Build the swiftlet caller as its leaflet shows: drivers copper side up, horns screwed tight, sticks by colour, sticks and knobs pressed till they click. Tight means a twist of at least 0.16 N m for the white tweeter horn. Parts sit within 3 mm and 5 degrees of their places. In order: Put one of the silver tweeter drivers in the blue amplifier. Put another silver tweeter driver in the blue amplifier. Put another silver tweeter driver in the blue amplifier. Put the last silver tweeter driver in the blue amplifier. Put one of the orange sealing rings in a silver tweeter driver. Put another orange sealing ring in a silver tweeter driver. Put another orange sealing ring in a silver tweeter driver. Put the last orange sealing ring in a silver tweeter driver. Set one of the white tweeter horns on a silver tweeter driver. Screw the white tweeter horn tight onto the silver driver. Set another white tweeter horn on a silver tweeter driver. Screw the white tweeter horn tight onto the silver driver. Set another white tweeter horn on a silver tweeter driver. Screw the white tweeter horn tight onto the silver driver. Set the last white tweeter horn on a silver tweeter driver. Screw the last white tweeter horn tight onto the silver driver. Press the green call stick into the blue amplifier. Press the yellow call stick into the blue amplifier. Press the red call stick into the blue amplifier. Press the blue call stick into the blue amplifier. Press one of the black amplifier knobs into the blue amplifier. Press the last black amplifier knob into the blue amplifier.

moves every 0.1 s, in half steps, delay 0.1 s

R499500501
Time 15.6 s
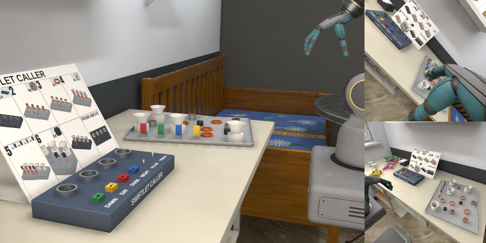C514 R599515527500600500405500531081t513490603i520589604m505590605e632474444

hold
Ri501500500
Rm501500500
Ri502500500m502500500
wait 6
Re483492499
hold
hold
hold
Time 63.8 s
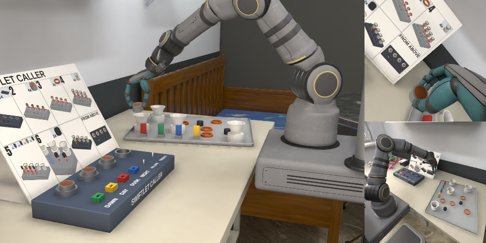C514 R466558553499600500403499525027t513519605i520559605m505559605e543480502

R486510335499470499500
R486518335499470499500
R486534344499472499500e510500461
R487550359500474500500e497510465
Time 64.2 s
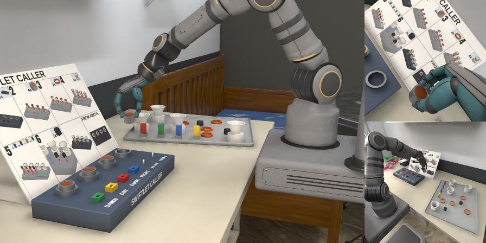C514 R463560525500600500400500508027t513519605i520559605m505559605e550476494

R492564398500480500500t502514496
R495566436
R500548473
hold
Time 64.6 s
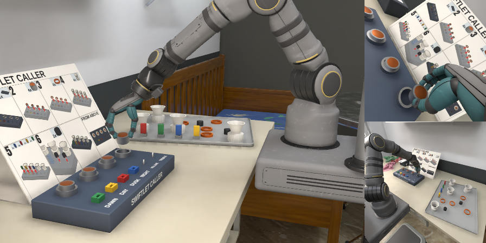C514 R461570508500600500400500497027t513520604i520559605m505559605e548478490

hold
hold
hold
R504492513496498501500
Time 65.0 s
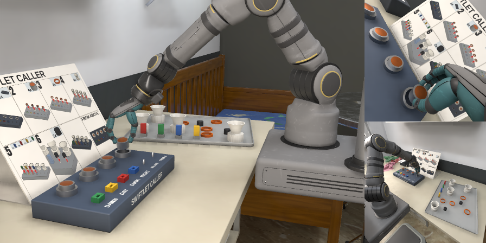C514 R461572508500600500400500497027t513520604i520559605m505559605e547479490

R513488529493498501500
R526490555486500502500
R538498576480500502500
R546510591476500503500t502513497
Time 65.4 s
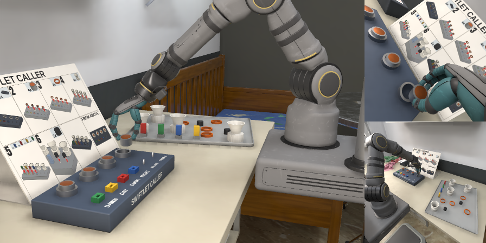C514 R464571513499600495400499497027t513520604i520559605m505559605e548478494

R549524597473500503500e482508555
R545542587476500503500
R536558573480502502500
R524562546
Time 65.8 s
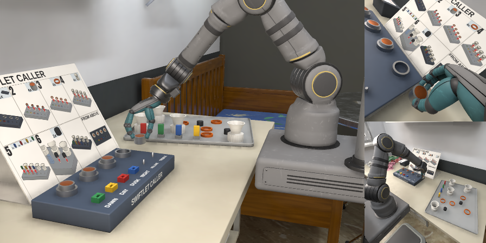C514 R472576527497598481400497497027t513519604i520559605m505559605e546478503

R512558524493500501500
R504546507
R500536503
R500526500
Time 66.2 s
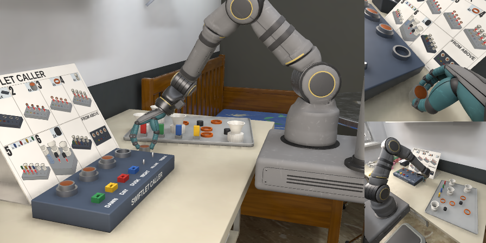C514 R474585531497597477400496497027t513519604i520559605m505559605e540484508

R501518501t501510498i499494499m500496499
R500512500t500503500i500498500m500499500
Rt500499500i500501500m500501500
Rt500499500i500501500m500501500
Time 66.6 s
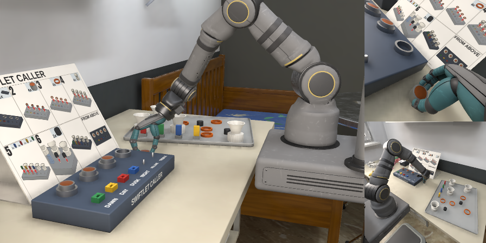C514 R474588531497597477400496497029t513518605i521560606m505559605e538486508

Rt500499500i500502500m500502500
Rt500498500i500503500m500503500
Rt500495500i500506500m500506500
Rt500493500i500507500m500507500
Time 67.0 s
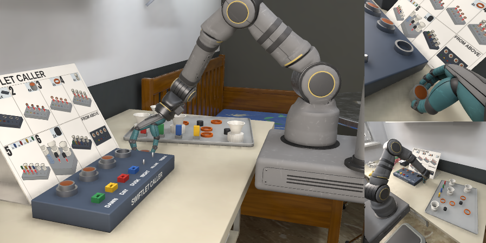C514 R474588531497597477400496497033t513516605i521563606m506562605e538486508

hold
hold
hold
Ri499500500
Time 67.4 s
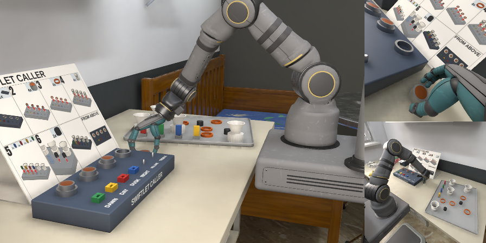C514 R474588531497597477400496497046t513510605i521569606m506568605e538486508

hold
R501498501
hold
hold
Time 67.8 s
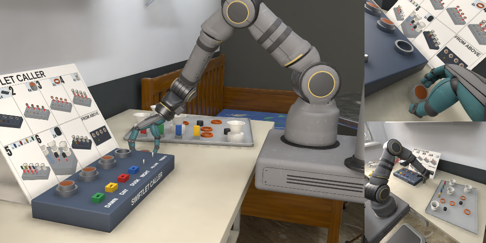C514 R474588531497597477400496497046t513510605i520569606m506568605e538486508

hold
hold
R500496500
R500492500
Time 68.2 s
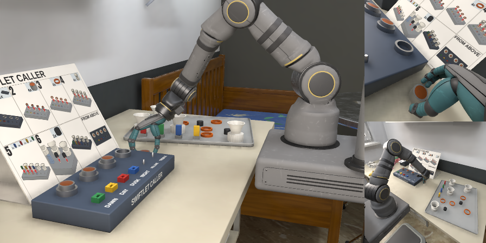C514 R474588531497597477400496497046t513510605i520569606m506568605e538486508

R500482500
R500470500506500500500
R500464497527500497500
R500464492546500493500
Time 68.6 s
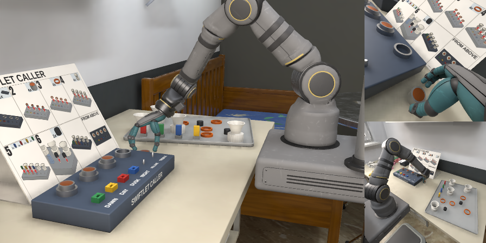C514 R474585531497598479400496497046t513510605i520569606m506568605e539484508

R499472490543500493500
R500484494
R500494500510500499500
hold
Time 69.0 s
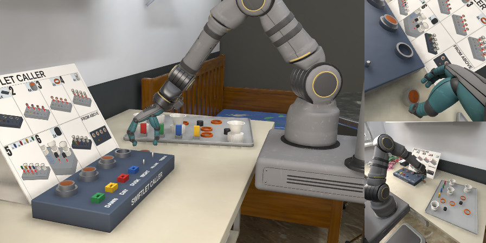C514 R474581530500600499400500497046t513510605i520569606m506568605e545479502

hold
hold
R499512501
R499524501
